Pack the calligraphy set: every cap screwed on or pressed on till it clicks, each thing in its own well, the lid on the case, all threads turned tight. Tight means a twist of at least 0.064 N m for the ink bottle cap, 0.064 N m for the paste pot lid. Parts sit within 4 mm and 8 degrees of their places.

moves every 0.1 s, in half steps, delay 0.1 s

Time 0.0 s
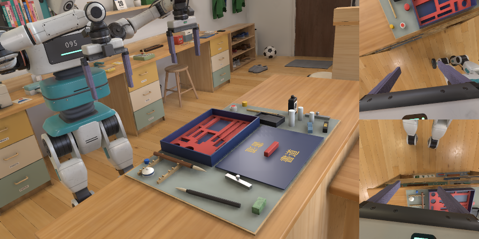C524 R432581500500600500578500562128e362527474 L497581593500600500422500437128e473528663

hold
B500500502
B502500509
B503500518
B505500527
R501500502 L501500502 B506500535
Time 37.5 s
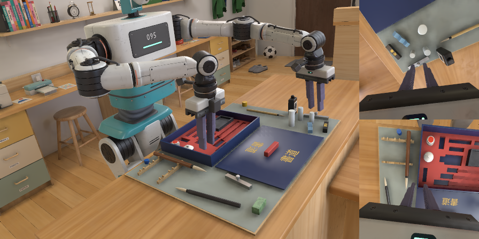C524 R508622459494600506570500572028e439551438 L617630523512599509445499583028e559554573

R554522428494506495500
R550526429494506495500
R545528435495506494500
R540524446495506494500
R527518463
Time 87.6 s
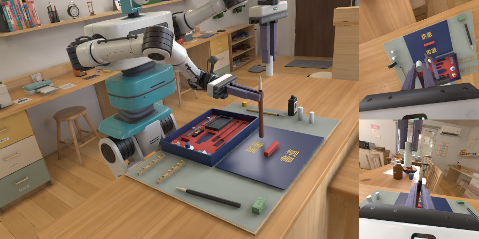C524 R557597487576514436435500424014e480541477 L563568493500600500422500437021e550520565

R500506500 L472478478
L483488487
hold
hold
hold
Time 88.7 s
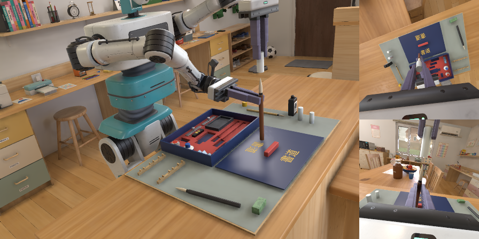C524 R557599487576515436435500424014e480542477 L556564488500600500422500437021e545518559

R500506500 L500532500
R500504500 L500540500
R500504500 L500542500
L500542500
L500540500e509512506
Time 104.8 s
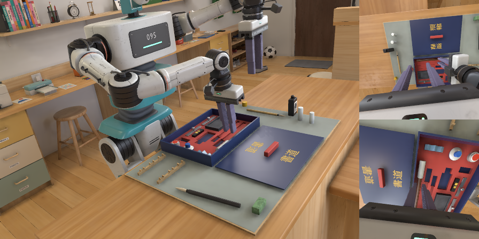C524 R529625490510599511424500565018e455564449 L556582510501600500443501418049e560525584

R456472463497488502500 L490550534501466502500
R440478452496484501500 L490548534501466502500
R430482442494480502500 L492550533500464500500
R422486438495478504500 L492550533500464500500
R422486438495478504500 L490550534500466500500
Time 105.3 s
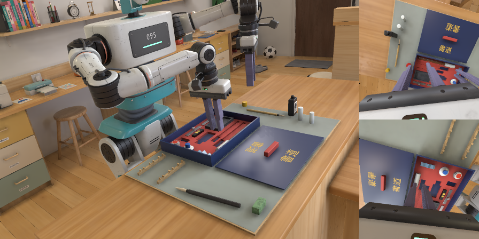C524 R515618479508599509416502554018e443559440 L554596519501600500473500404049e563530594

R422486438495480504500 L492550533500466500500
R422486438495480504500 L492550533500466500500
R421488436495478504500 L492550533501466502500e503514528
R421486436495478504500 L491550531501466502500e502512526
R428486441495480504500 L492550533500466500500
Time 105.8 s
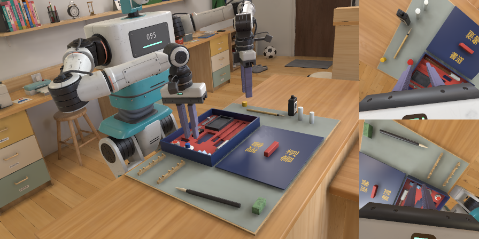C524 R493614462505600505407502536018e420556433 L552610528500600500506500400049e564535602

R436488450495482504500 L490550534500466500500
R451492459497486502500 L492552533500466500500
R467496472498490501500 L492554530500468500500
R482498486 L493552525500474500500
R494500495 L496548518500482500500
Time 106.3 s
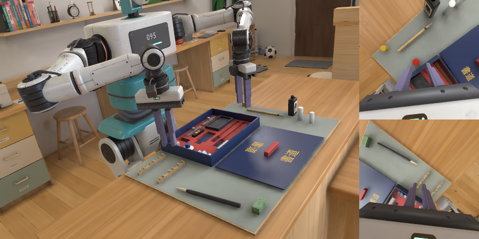C524 R478611450503600503402502521018e403554433 L549624537500600500537500407049e565541609

R499500498498500501500 L497540510498490501500
L499528506
L501516502500498500500
hold
hold
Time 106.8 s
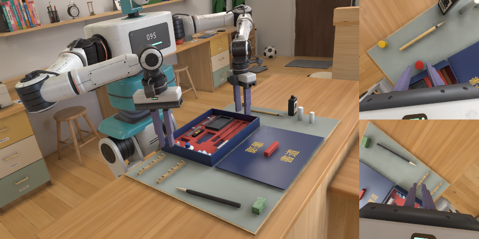C524 R477611449502600502402502521018e402554433 L549633540500600500546500411049e565546611

hold
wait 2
L499502498
L499506498
L500512500
L500516500
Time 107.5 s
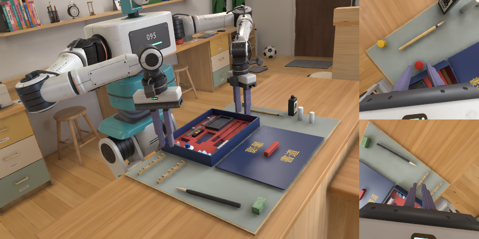C524 R477611449502600502402502521018e403554433 L549634540500600500546500411049e565546610

L499520498500502500500e500502490
L499518498
L500512500
L500508500
hold
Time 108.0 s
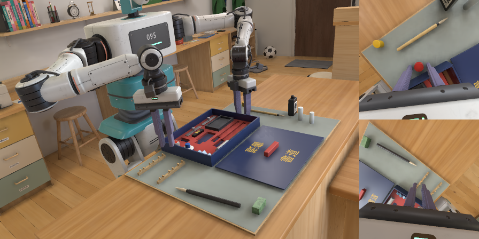C524 R477611449502600502402502521018e403554433 L549639540500600500546500411049e565547609

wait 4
R500500500500500500510 L500500500500500500460
L500500500500500500460
L500500500500500500460
hold
L500500500500500500460
hold
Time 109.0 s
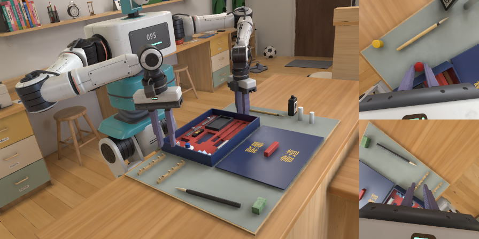C524 R477611449502600502402502521028e403554433 L549639540500600500546500411031e565547609

R502500499500498500500 L500496500
R504502495500494500500 L500490500
R507506490500488500500 L500478500
R514510485500480500500e512496499 L500464500
R517512480500472500500 L495456496
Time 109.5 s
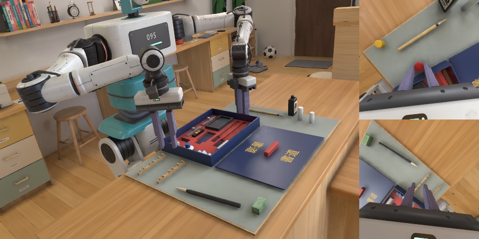C524 R478612447502600502401501514028e403554433 L549635540500600500546500411031e565546610

R521512475497468500500 L485452493500502500500
R522516472497466500500 L471458481500504500500
R522518472499466498500 L452470468500508500500
R523520474499464498500 L437482457502510499500e502486434
R523520474497464500500 L424492449501512502500e498490420
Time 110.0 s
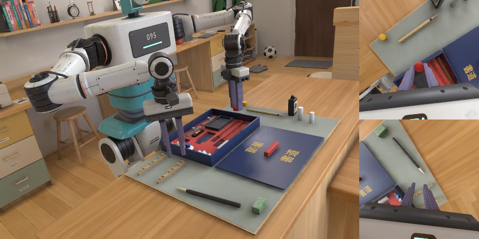C524 R484616440501600502402502483028e408555433 L540625534500600500542500409031e565542606

R523520474498464501500 L417498447501514502500e494494413
R523522471498466501500 L416502445498514501500e487498411
R522524472499466498500 L416502445498514501500
R523524474499464498500 L416502445498514501500
R523524474499464498500 L416502445498512501500
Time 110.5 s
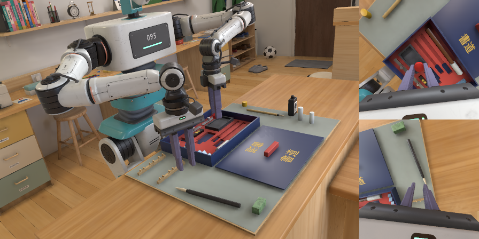C524 R490622433501600501413501451028e414557433 L518625520500600501530500404031e562540581

R522526472497464500500 L417502444498512501500
R523528471497464500500 L416502445500514500500
R524528472499464498500 L416502445500514500500e445500414
R521528475500468500500 L417502444498514501500
R519526479498472501500 L420504447498512501500
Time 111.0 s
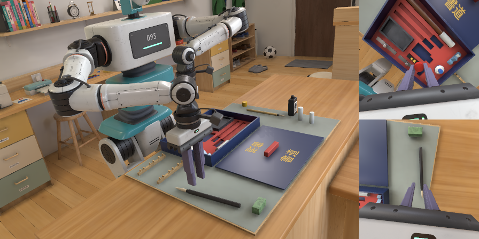C524 R496630425500600501435501424028e421559434 L494625505501600501517501402031e550542556

R514520482497478500500 L430508455498510501500
R509514489499484498500 L444514464498510501500
R505506494499490498500 L462516475
L481516487498504501500
R502500499500500500500 L494512495
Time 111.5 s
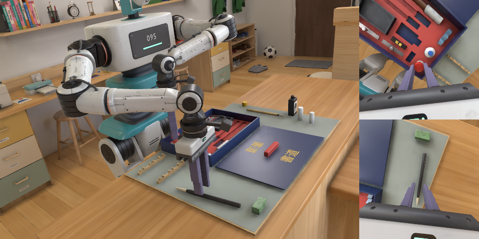C524 R499634422500600500448500415028e425561435 L479628495500600500509500400031e536546542

R500500500
hold
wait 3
L499500498
L499502498
L497504500
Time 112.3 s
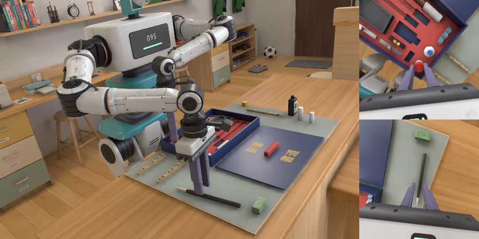C524 R499634422500600500447500415028e426561435 L478629494500600500509500400031e535547541

L500508500
L500510500
L500512500
L500512500
L500510500
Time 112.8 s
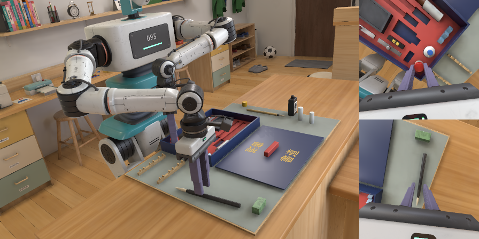C524 R499634422500600500447500415028e426561435 L478632494500600500509500400031e535548541

hold
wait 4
L500504500
L500508500500504500500
L500508500500526500500
L500508500500552500500e495500496
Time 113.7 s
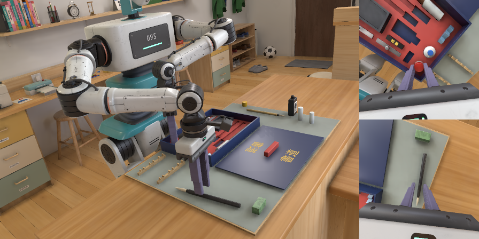C524 R499634422500600500447500415028e426561435 L478633494500600500507500400031e535549541

L500508500500576500500e498494497
L500508500500594500500
L500508500500602500500
L500508500500604500500
L500508500500604500500e500498500
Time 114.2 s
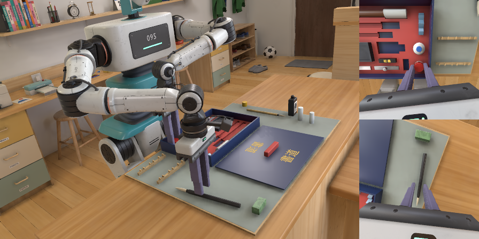C524 R499634422500600500447500415028e426561435 L478633494500600500439500420031e535548540

L500508500500604500500e495496496
L499508498500604500500
L499508498500604500500
L499508498500602500500
L499508498500602500500e500502500
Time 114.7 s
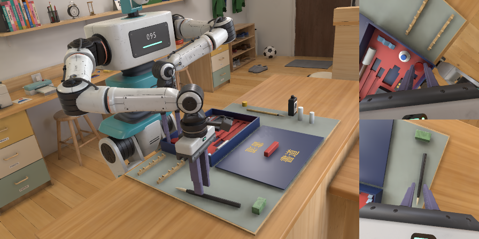C524 R499634422500600500447500415028e426560435 L478633494500600500400500505031e535548540

L497508500498604501500e499496498
L497508500500604500500
L497508500500604500500
L497508500500604500500
L497508500501604502500
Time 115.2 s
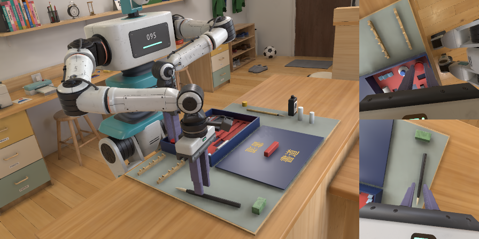C524 R499634422500600500447500415028e426561435 L479633494501600500447500585031e534547540

L497508500501604502500e499500498
L496508501498604501500e499496498
L496508501500604500500
L498508501501604502500
L498508501501604502500
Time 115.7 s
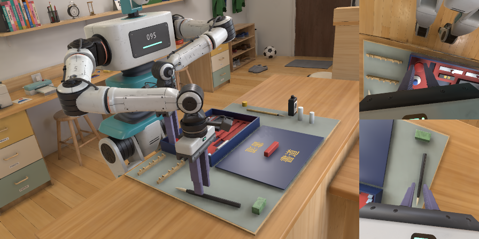C524 R499634422500600500447500415028e426561435 L478633494501600500541500591031e534547540

L498508501501604502500e502500499
L498508501500604500500e499498498
L500508503500604500500e500502500
L500508503500604500500e500504500
L500508503501604502500e500504500
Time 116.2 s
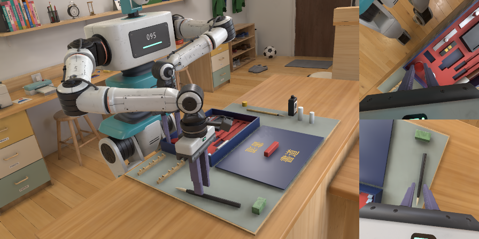C524 R499634422500600500447500415028e426561435 L478633494500600499598500518031e534547540

L500508503503600500500e499504498
L500508503502586499500e499504498
L500508503500566500500e500502500
L501504502500538500500
L501500502
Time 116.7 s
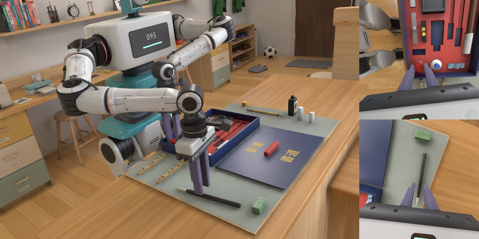C524 R499634422500600500447500415028e426561435 L478633494500600499580500440031e534547540

hold
hold
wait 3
L500500500500502500510
L500500500500502500507
hold
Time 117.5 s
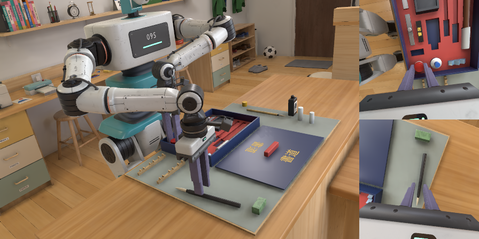C524 R499634422500600500447500415028e426560435 L478633494500600500576500434031e534546540

hold
hold
hold
L500496500
L500486500
L500480500
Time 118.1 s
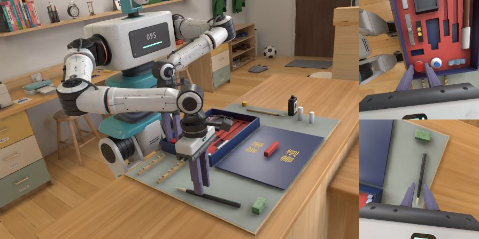C524 R499634422500600500447500415028e426560435 L478633494500600500576500434038e534546540

L498480501
L498486501501486502500
L500494500500462500500
L502498499500436500500
L500500500500414500500e500494500
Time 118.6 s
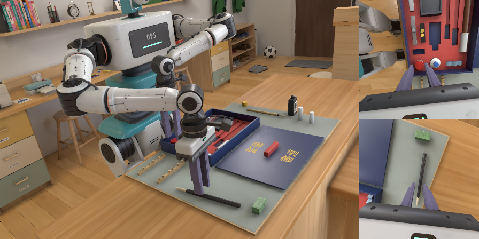C524 R499634422500600500447500415028e426560435 L478629494500600500584500445038e535544541

L500500500500402500500
L500500500500400500500
L500502500500400500500e496496498
L500500500500400500500
L500498500500400500500
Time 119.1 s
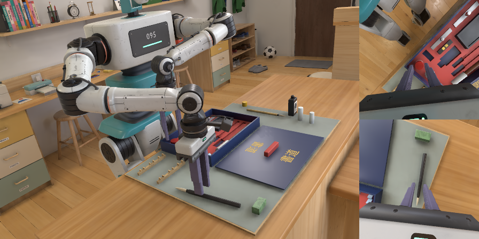C524 R499634422500600500447500415028e426561435 L478629494500600500595500530038e535543541

L500498500500400500500
L500502500500400500500e499498498
L500502500500400500500
L500502500500400500500e495494496
L500500500501400502500
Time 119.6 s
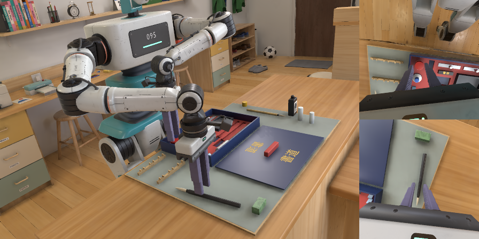C524 R499634422500600500447500415028e426560435 L478629494500600500531500595038e535543540

L500498500500400500500
L500500500500398500500e496490498
L500500500500400500500
L500500500500400500500
L500500500500400500500
